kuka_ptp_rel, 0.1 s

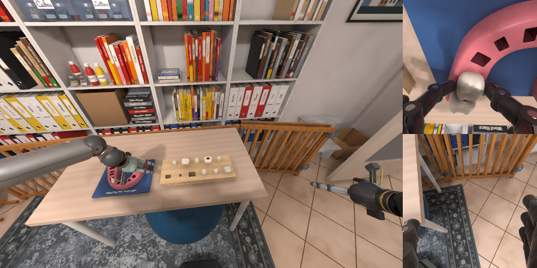R joints 21 134 -75 139 8 -16 -166, 356 -529 962, 67 -14 -73, -15 -99 5, 126, tips 0 -75 145, 23 74 147, 0 74 147, -23 74 147. L joints 80 57 -100 100 -54 -22 35, 596 314 809, 39 -2 -92, 5 100 0, 33, tips 0 26 146, 23 -86 140, 0 -24 147, -23 -86 140. Torso joints 702. Base. Camera 137 -6 1441, 75 -5 -66, -7 -100 0

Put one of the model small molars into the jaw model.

L: PTP_REL {A1 0.02, A2 -0.06, A3 0.03, A4 -0.08, A5 -0.05, A6 0.04, A7 0.00}
L: GRIP(37.5)
L: SET_thumb({thumb_x 0.0, thumb_y 2.3, thumb_z 0.0})
L: SET_middle({middle_x 0.0, middle_y -2.2, middle_z 0.0})
